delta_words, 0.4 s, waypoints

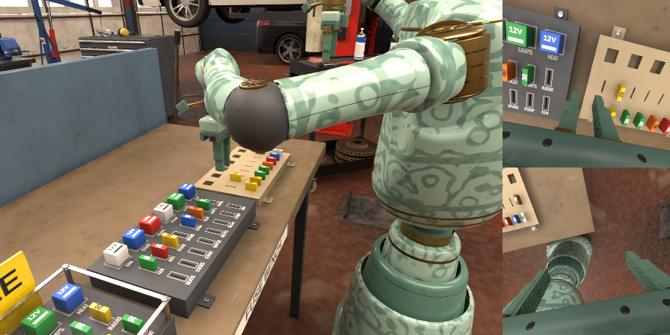R 239 127 1065, 0 100 0, 36 0 93, 110. L -70 323 698, 0 100 -1, 36 0 93, 20. Base. Camera 427, 0 43 90, 100 1 0

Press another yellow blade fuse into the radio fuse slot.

R near 1 L right 23 down 22 away 60 tipaway 0 B500500500
